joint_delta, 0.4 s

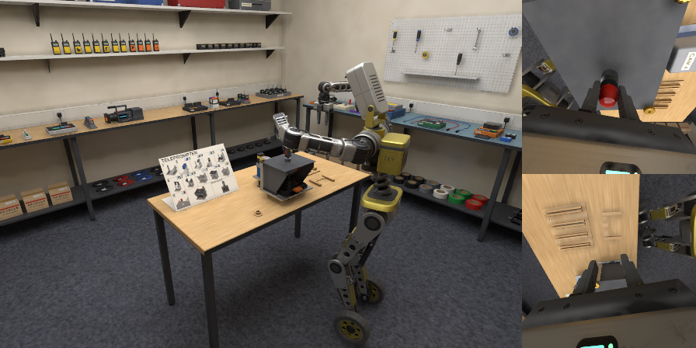R joints 146 39 -123 102 -49 91 151, 389 -189 388, 0 0 -100, -98 20 0, 42. L joints 103 31 -94 83 -66 90 -75, 468 103 265, -15 -19 -97, 79 -61 0, 31. Torso joints 433. Base. Camera -322 1621 874, 49 -77 -39, -84 -53 -1

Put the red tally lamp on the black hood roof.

R500500500499501501500500 L511500477503510485495469
